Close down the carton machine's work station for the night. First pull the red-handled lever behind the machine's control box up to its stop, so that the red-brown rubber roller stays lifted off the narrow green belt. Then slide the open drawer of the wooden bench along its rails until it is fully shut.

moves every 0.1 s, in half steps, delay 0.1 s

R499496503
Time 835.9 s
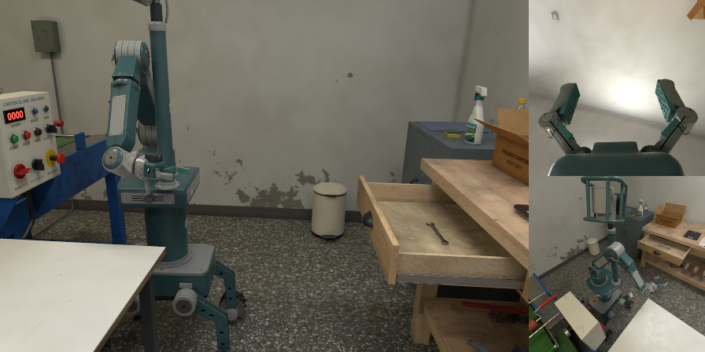C517 R445574498594507466533509594070

R491498505499500503500
R478500509499500507500
R452502521498498514500
R427502534499496523500
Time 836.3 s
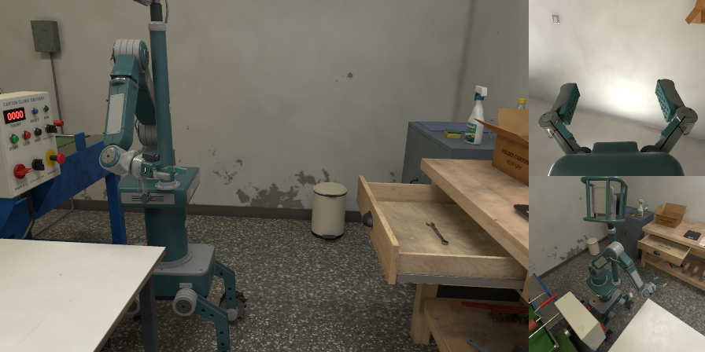C517 R442575499594511466533510594070

R412498544499498528500
R407496551498498530500
R408494557497498533500
R410490561497498533500
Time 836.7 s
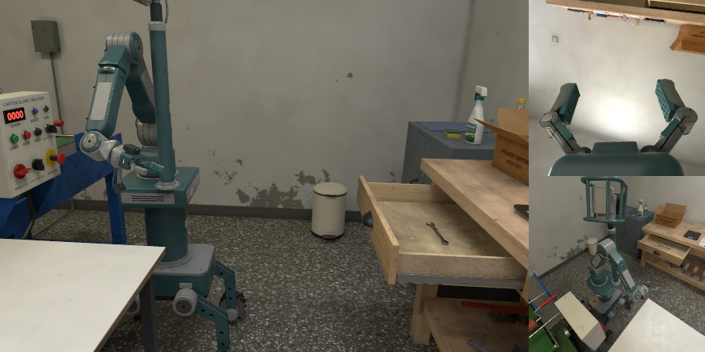C517 R423575508590529467528518594070

R412484564496498531500
R414482565494500532500
R418478568493500533500
R420474571493502533500
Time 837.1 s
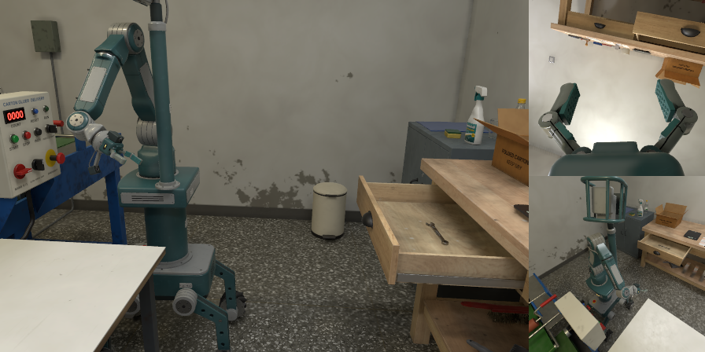C517 R404572522581548466523527593070

R423474574492502531500
R426472575490504532500
R427470576488506533500
R429470576488506533500
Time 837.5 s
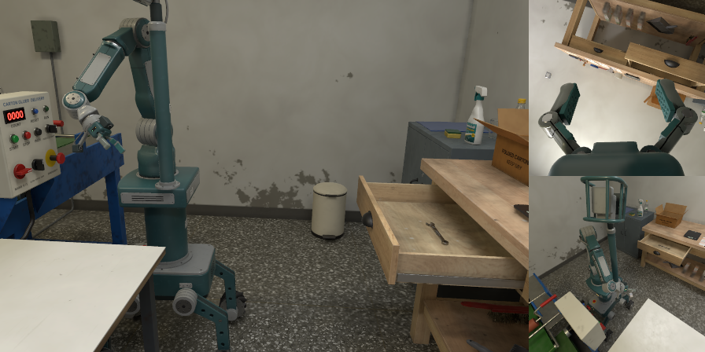C517 R387567538567563460518539590070

R430472577491506534500
R431472579491508534500
R431474579491510534500
R432476581492510536500
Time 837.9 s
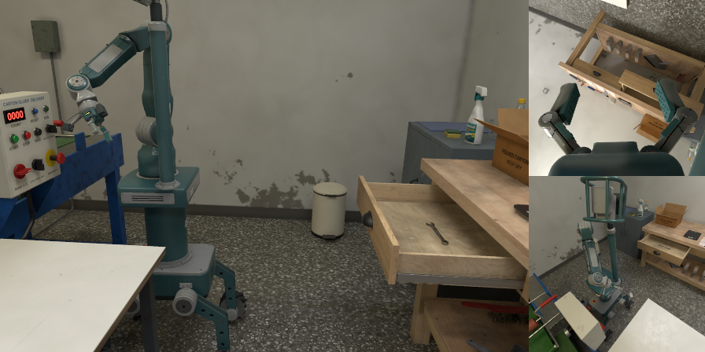C517 R372561555548573451512550586070

R434478584493510535500
R434478586495512534500
R437482587498514535500
R439484591501514536500
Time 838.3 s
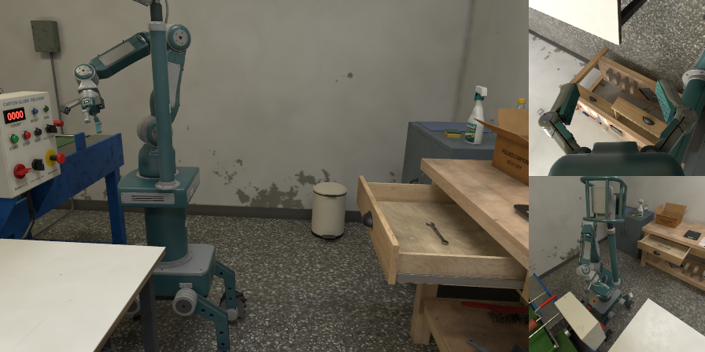C517 R357556573524579444506556582070

R441484590505514536500
R443486589505516536500
R443488586507516535500
R445490585507516535500
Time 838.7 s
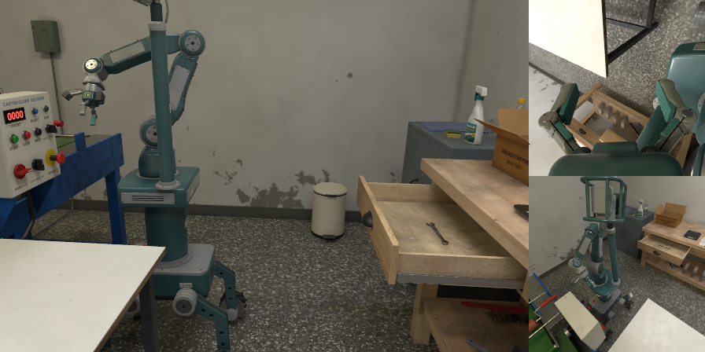C517 R345554592497583444501556583070

R443490582509516534500
R441492581510518533500
R438492580510518533500
R436494581510518533500
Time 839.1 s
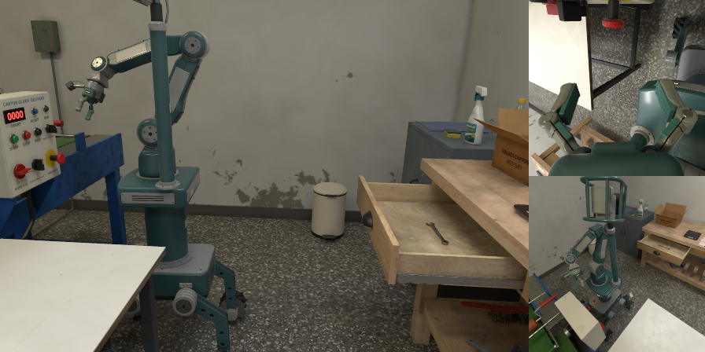C517 R333552609471582451498551586070

R434496582512518532500
R434500584516520530500
R436504585517522527500
R438508584515522524500
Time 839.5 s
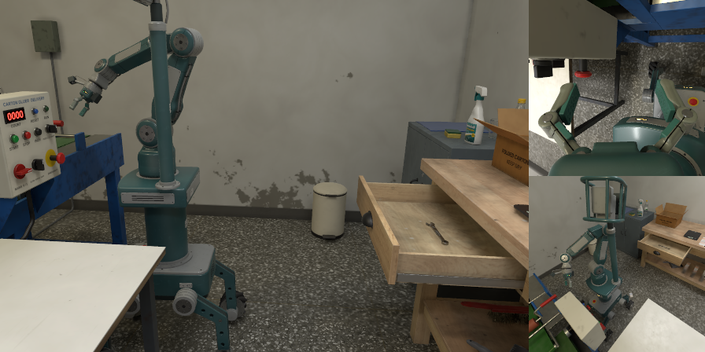C517 R319552627447577464499542591070

R451508571514520518500
R468506551511514512500
R482502530506508508500
hold
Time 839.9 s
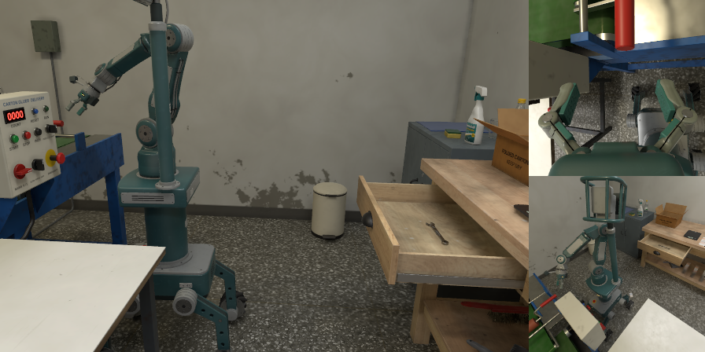C517 R310555640435572477505535594070

hold
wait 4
R501496502
hold
hold
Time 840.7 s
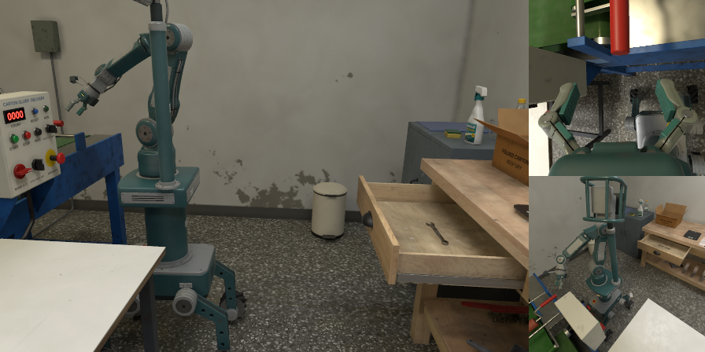C517 R309554640434572478506534594070

R499498503
R488504502
R473512500
R454524499500502500500
R440532497
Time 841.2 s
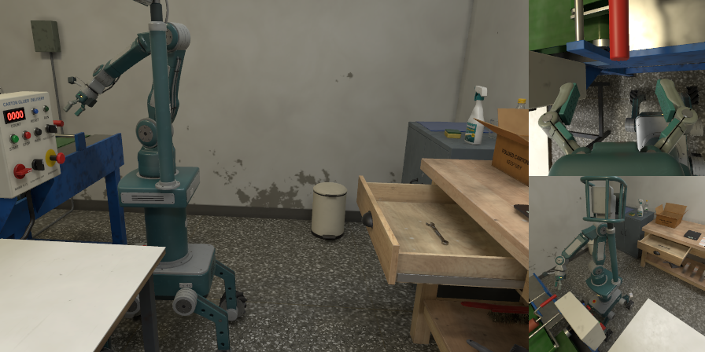C517 R306556640434572478506534594070

R437534497
R442532497500500500486
R451528496
R461522495500500500460
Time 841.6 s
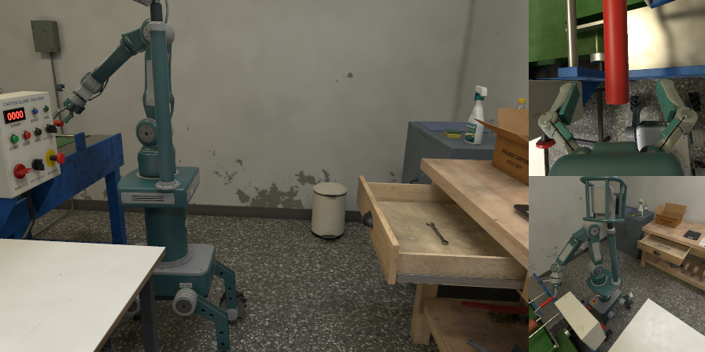C517 R293564639434572478507534594070

R476514497501500502460
R486506498501500502460
R494500501500500500472
hold
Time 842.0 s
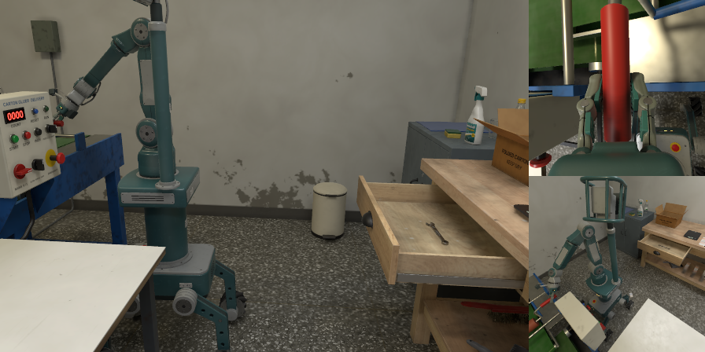C517 R288567638434572478506534594023

hold
R497492504496500500500
R500482509489500501500
R500464518481500503500
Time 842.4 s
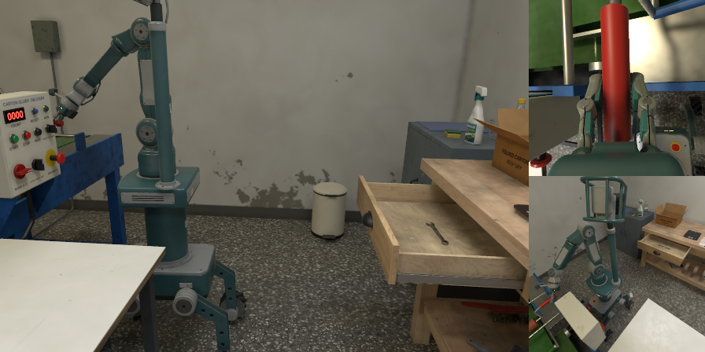C517 R288567638434572478507535594023

R501448529475500504500
R500442534471502504500
R500444538469502505500
R499444541470502507500
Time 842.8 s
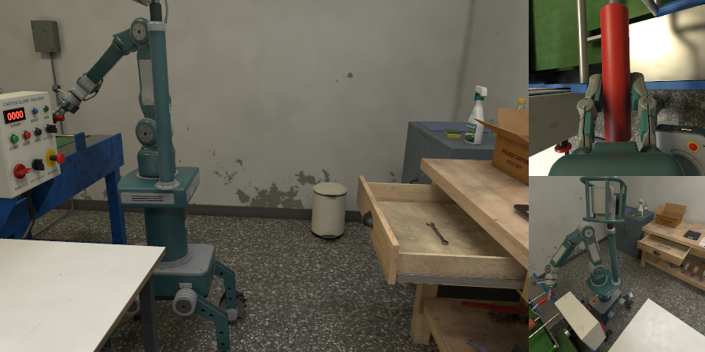C517 R288561642435567465506551586023

R498448544471502506500
R498454544475502504500
R498460539478502505500
R497464538479502504500
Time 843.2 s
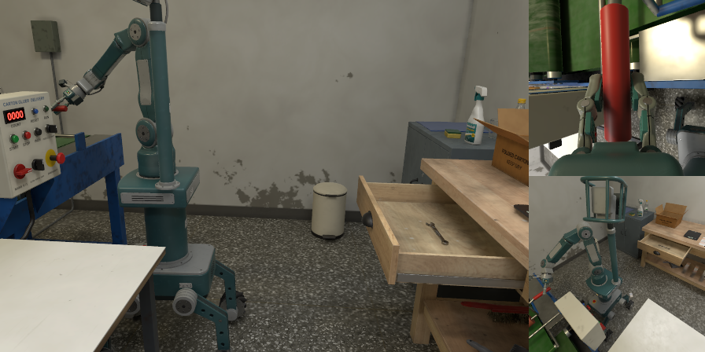C517 R289552649434557452505568573023

R497468538482502505500
R497474533487502505500
R496484518492502502500
R495490512
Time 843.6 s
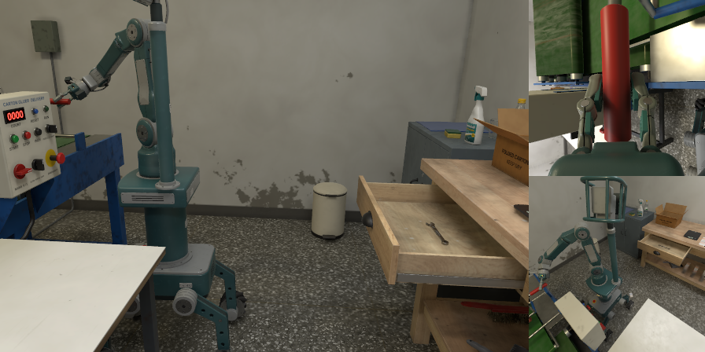C517 R289547655432549445504577563023

R497490511496502502500
hold
hold
R496494505504502503540
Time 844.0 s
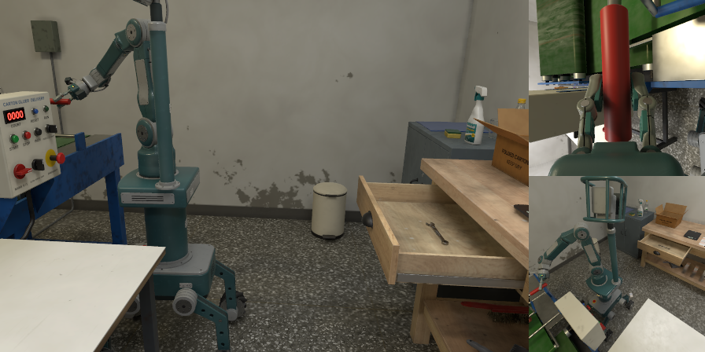C517 R289547655432548444505579562023

R496498500505502502540
R504496503504500500540
R516490510503500501536
R533480521504500500500
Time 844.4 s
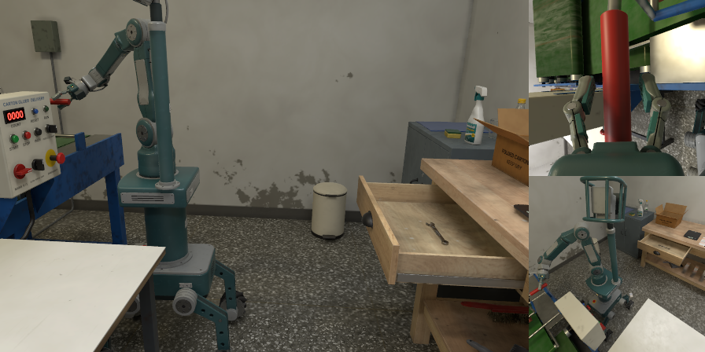C517 R289547656432549446505577564050

R550474530507500501500
R567474537515500499500
R581480539523500497500
R584488535529500499500
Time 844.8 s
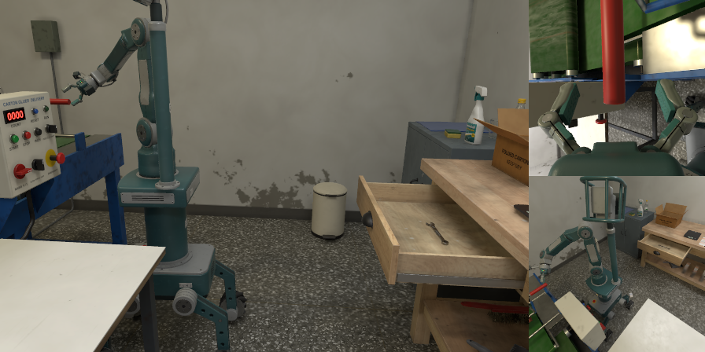C517 R299543662432553449505573569070

R578494529530500498500
R559498519526498498500
R537500510519498497500
R516502505
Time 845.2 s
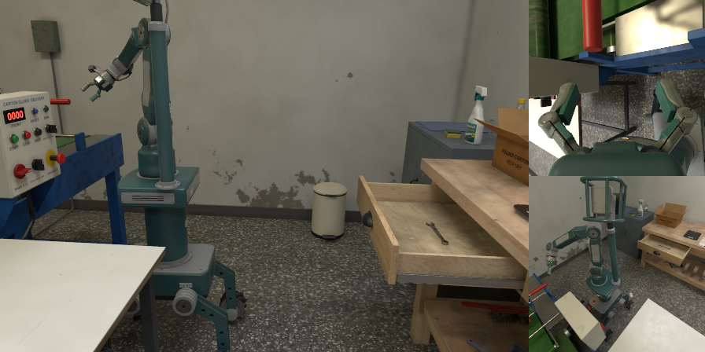C517 R315541668432562461506557582070

hold
hold
hold
B498500497
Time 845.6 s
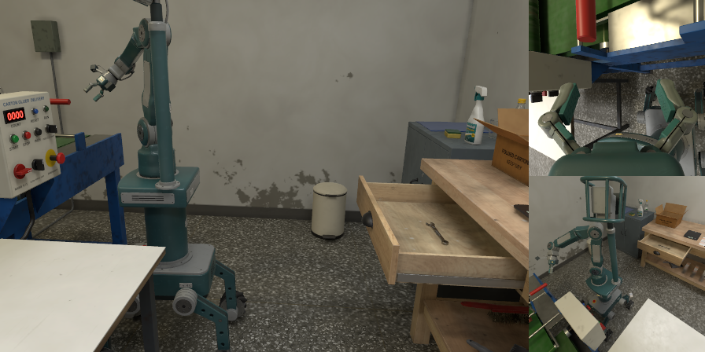C517 R317542668433565463506554584070

B492501489
B483502478
B474503466
B465504455
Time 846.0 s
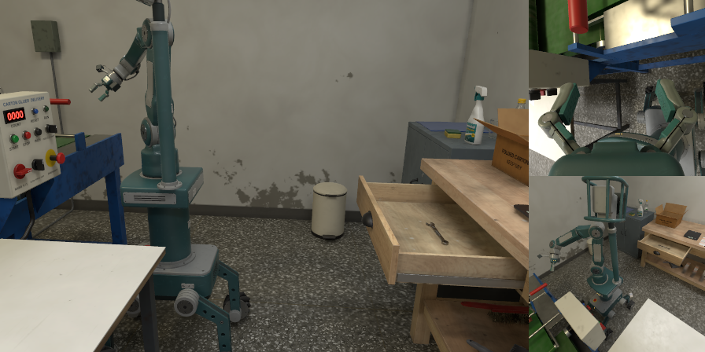C517 R323542671432565466510554584070

B458506446
B452507437
B448509430
B444509425
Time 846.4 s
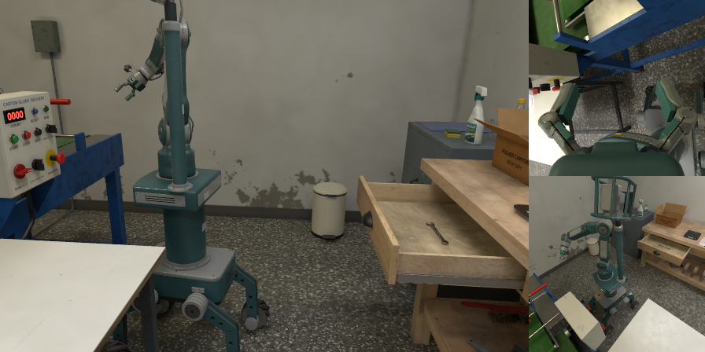C517 R350542680427565478524554581070

B441510423
B441510422
B442510422
B445509425
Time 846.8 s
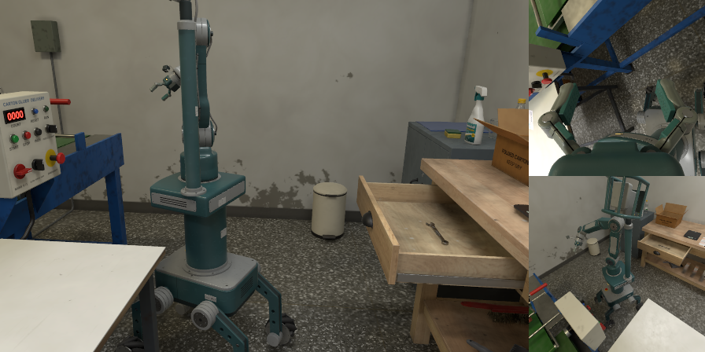C517 R387542684424565496542554573070

B447508430
B452507436
B458506444
B466505454
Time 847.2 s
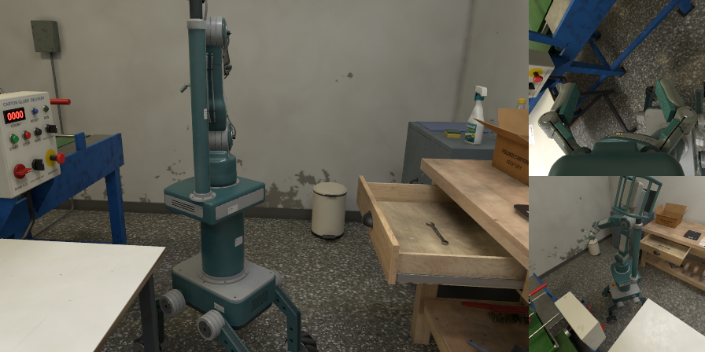C517 R420542680425565511556554563070

B473503464
B482502475
B491501488
hold
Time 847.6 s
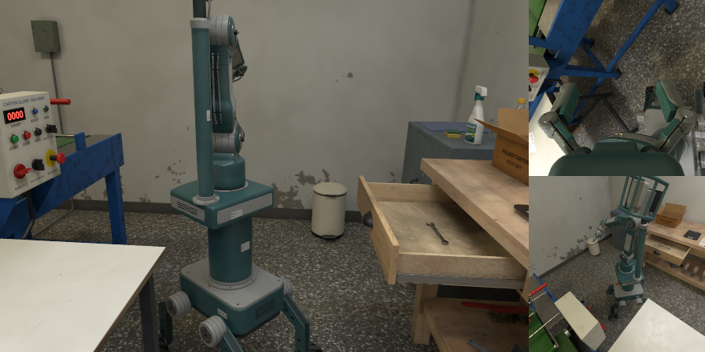C517 R435542676426565519562554557070

hold
hold
hold
R513504504501504497500
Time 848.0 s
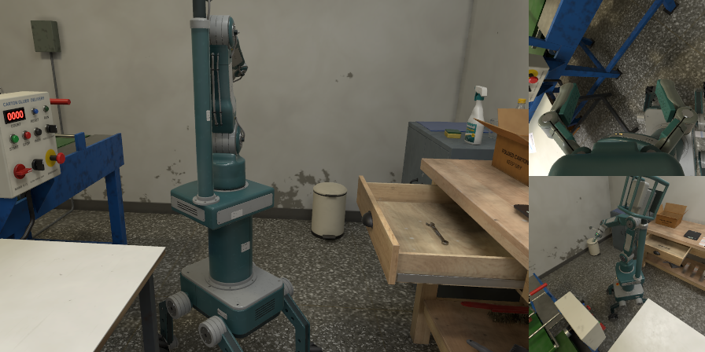C517 R435542676426565519562554557070

R531510511501512497500
R554520517502520495500
R574528520503528489500
R585532521504532487500
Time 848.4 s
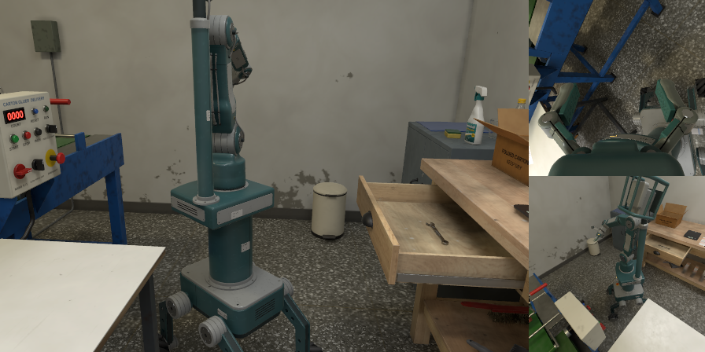C517 R443545678431567527569551551070

R589532519504534487500
R592532515503534485500
R593530510502534483500
R593530505502536483500
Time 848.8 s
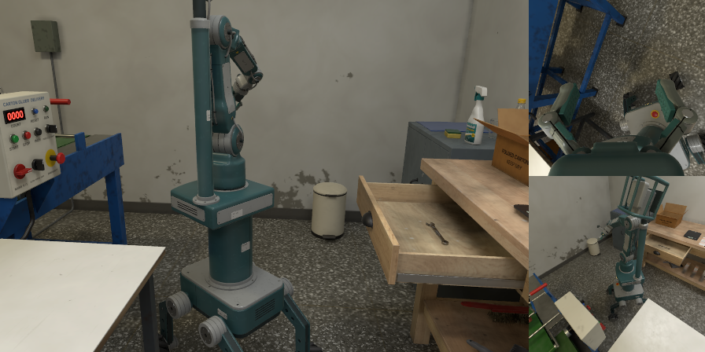C517 R463552682447572544585542533070

R592528499502536483500
R592526495501534481500
R593526492499532480500
R594524489499534480500
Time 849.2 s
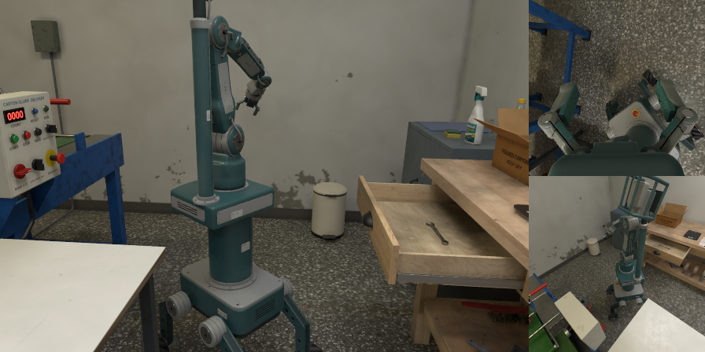C517 R482559681469577556595531511070

R591522484499534480500
R589522481499534480500
R590522478497534481500
R589522472495534482500
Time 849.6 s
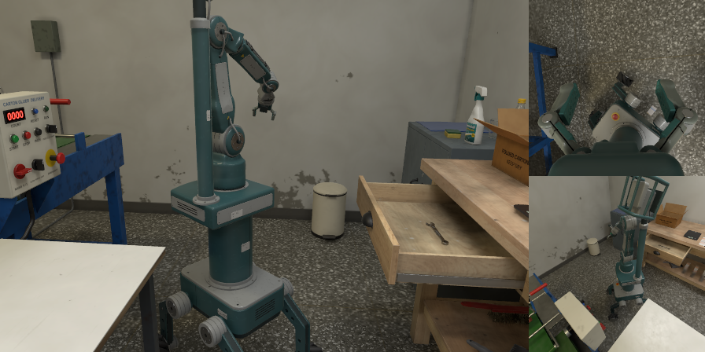C517 R502564678494580560598518487070

R589522467495534482500
R588524465495534482500
R588524461493534483500
R588526456493534483500
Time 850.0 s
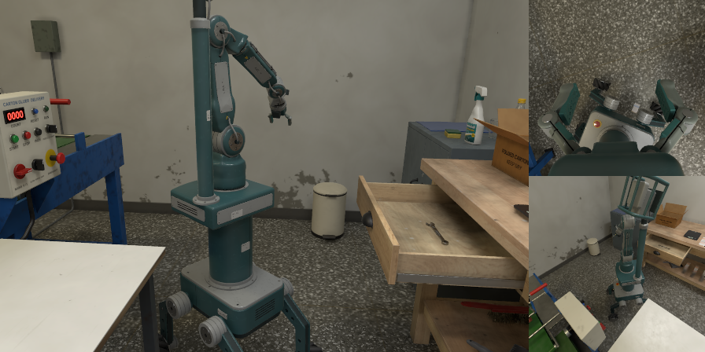C517 R521569670518581556593505463070

R588528452493534483500
R586532448492536484500
R583534443491536487500
R581540440492536489500
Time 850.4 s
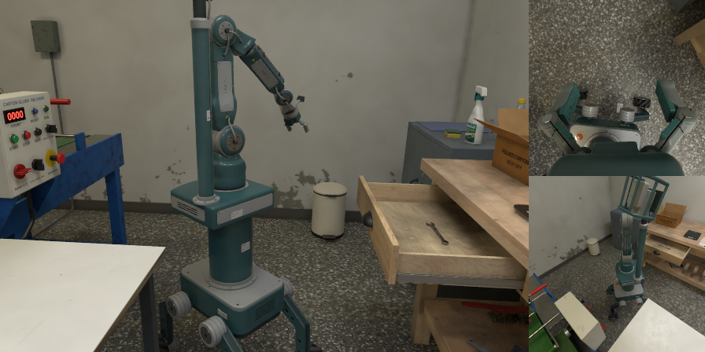C517 R539576660539581544581493441070

R581544435494536489500
R575548432494534489500
R570552427495534491460
R567556425496532493460
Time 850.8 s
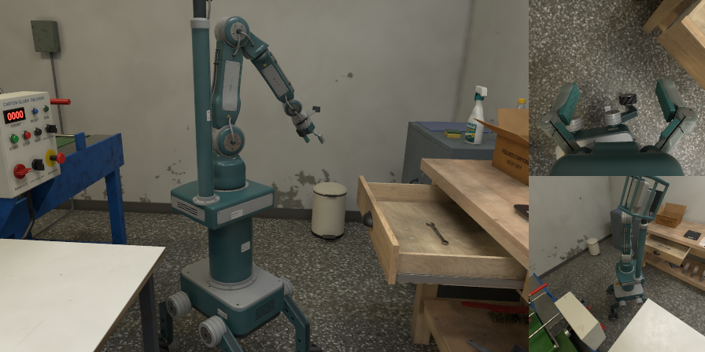C517 R555585646554579529563485424070

R563558422498532492460
R554560422501532493460
R547562421503530492460
R541564420503530494469
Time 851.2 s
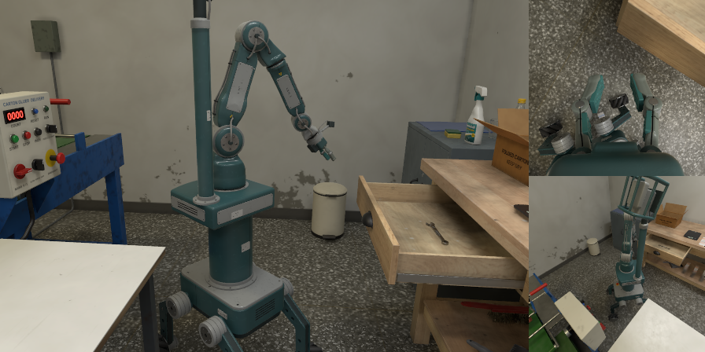C517 R568598630563576515543482411019

R536564418506530495500
R530564419508530494500
R521566419510530493500
R513568417511528494500
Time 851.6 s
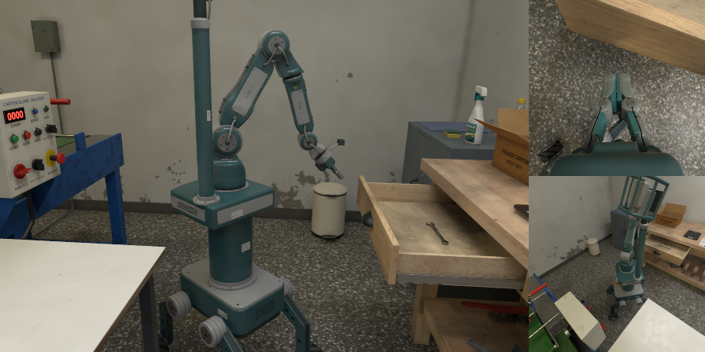C517 R575613612568573505522486403000

R506568416512528494500
R499566420514528493500
R493560427514526493500
R492544446511520494500
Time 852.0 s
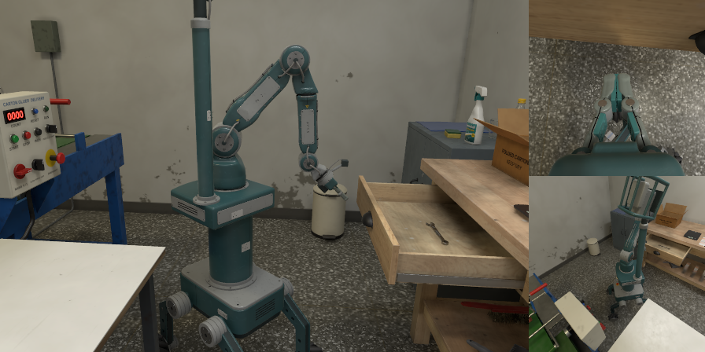C517 R576628595572570498502495400000

R490528464507514496500
R493512483
hold
hold
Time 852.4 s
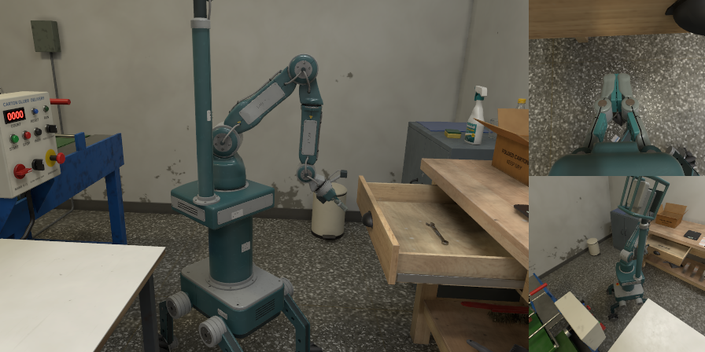C517 R575633588573568495493500400000

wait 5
R507500501
R522502502
R540510504
R554516504
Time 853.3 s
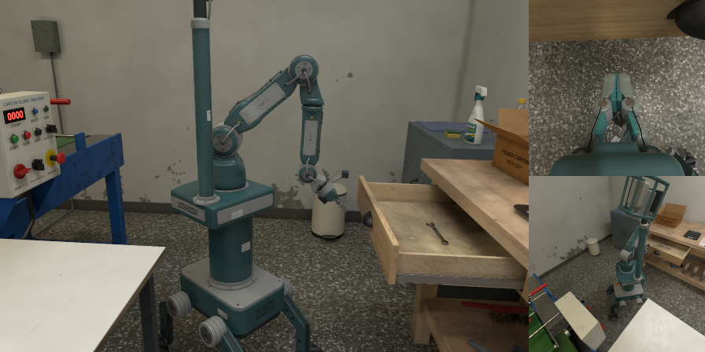C517 R577634588573568495493500400000

R557516502
R555508501
R552502500
R551498498
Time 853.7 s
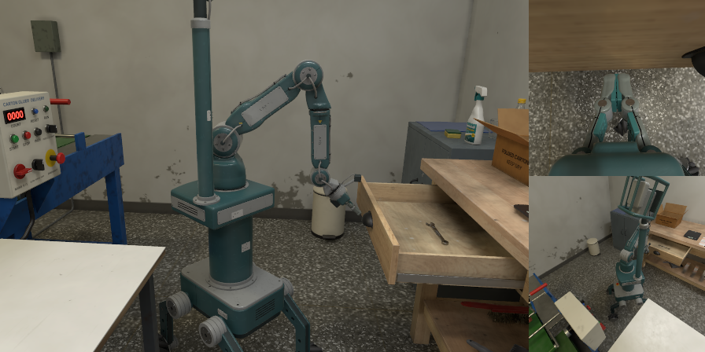C517 R589638589573568495493500400000

R562496497501500493500
R574496495500500487500
R588496495498500483500
R598496494497500481500
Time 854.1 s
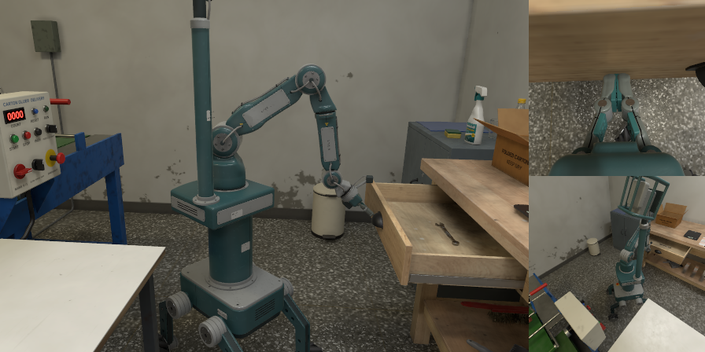C517 R601638588575566495493500400000

R605496495499500480500
R608496495500500478500
R608496495498500479500
R608496495498500479500
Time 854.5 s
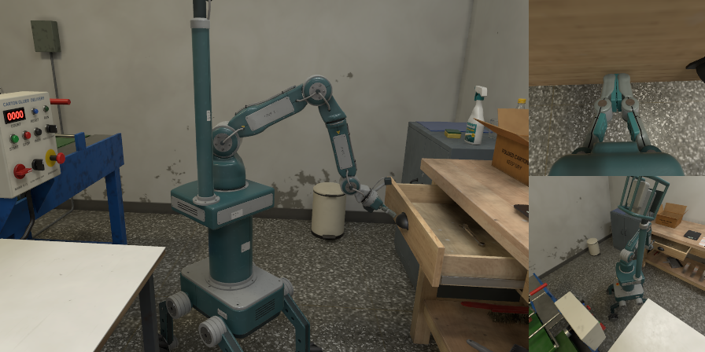C517 R622639586583555494493500400000

R606496496499500480500
R604496495499500480500
R604496495499500480500
R604496495499500480500
